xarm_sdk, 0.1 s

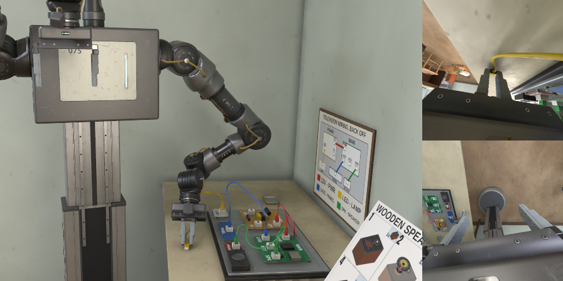R 373 -102 544, 0 0 -100, 0 -100 0, 110. L 184 254 19, 59 -24 -77, 38 92 0, 15. Base. Camera 1480 -171 640, -91 35 -21, 35 94 2
right.set_servo_cartesian([372.7, -101.5, 544.2, -180.0, 0.0, 0.0])
right.set_gripper_position(850)
left.set_servo_cartesian([184.1, 253.7, 19.4, 179.9, 39.5, 157.4])
left.set_gripper_position(114)
base.move(0.0, 0.0, 0.0)

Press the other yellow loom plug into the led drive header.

right.set_servo_cartesian([372.8, -101.5, 544.2, -180.0, 0.1, 0.0])
left.set_servo_cartesian([183.4, 254.0, 38.7, 179.9, 39.5, 157.4])
left.set_gripper_position(0)
